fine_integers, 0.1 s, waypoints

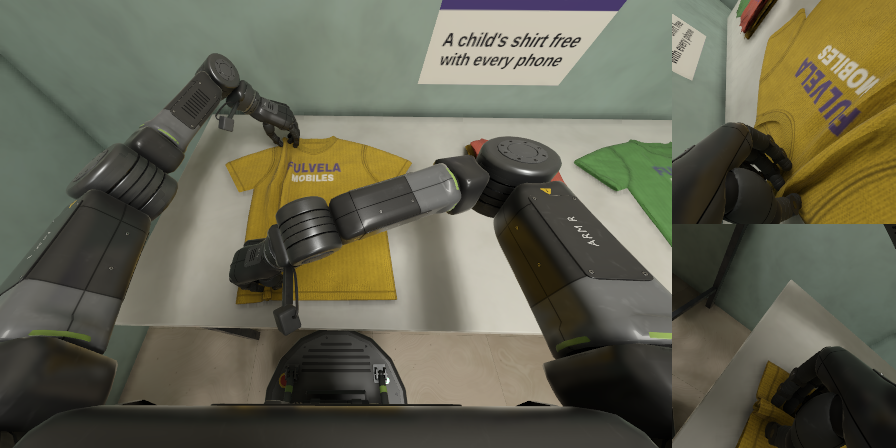R 269 141 16, 0 0 -100, 2 100 0, 15, tips 15 28 125, 21 57 126, 4 58 125, -12 57 122, -28 55 109. L 691 150 17, 21 -1 -98, -3 100 -2, 17, tips 15 -33 125, 21 -73 126, 4 -57 126, -12 -57 122, -28 -56 109. Base. Head 0 50. Camera 142 1 459, 52 0 -85, 0 -100 0
26877,14087,1637,297,31409,63,1450,1471,2812,12492,2062,5688,12591,371,5837,12532,-1237,5710,12188,-2805,5549,10907,69102,15021,1680,-540,29341,-250,1739,1523,-3268,12489,2068,-7329,12601,427,-5686,12567,-1233,-5692,12180,-2801,-5550,10906,0,0,0,20,8725

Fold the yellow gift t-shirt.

26881,14053,1324,290,31436,-40,212,1471,3612,12392,2062,4988,12491,371,5337,12532,-1236,5110,12188,-2705,5049,10907,69139,15286,1156,-534,29374,-105,568,1523,-3868,12389,2069,-6529,12501,427,-5086,12467,-1233,-5192,12180,-2801,-5050,10906,-8,-3,0,48,8722
